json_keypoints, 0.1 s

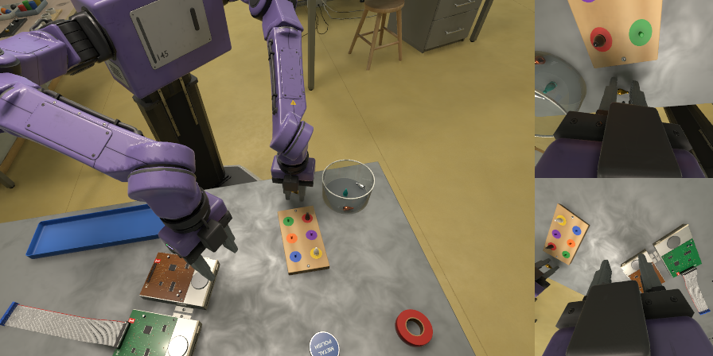R 642 -300 164, 14 3 -99, 18 -98 0, 50. L 571 -34 18, -3 5 -100, -83 -56 0, 25. Camera 899 -361 643, -51 39 -76, 69 72 -10
{"right": {"points": [625.2, -303.1, 282.4, 636.1, -265.5, 163.7, 648.3, -334.5, 163.6]}, "left": {"points": [574.9, -39.4, 137.7, 552.4, -46.2, 17.9, 589.5, -21.1, 17.9]}}

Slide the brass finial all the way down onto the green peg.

{"right": {"points": [625.1, -303.0, 282.4, 636.0, -265.4, 163.6, 648.3, -334.4, 163.6]}, "left": {"points": [574.3, -39.9, 133.7, 562.2, -39.8, 13.9, 578.8, -28.5, 13.9]}}
